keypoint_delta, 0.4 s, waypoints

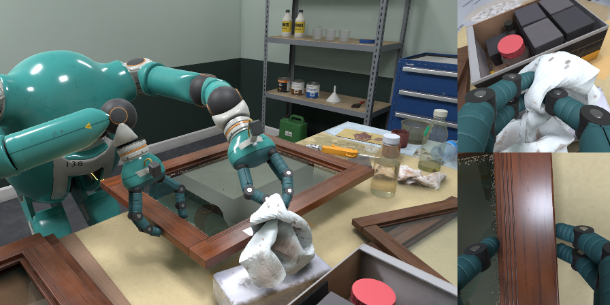R -132 424 676, 37 90 -21, -74 15 -66, 54, tips 0 -43 145, 12 27 146, -12 28 147. L 88 323 577, 41 56 -72, -91 22 -34, 0, tips 0 9 146, 12 -3 148, -12 -5 147. Camera 1304, 0 37 93, 100 0 0

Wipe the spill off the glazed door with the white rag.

R501500501487504488509498508t500512499i500491498m500490497 L507505497500494496500492495t500486494i500512494m500509496
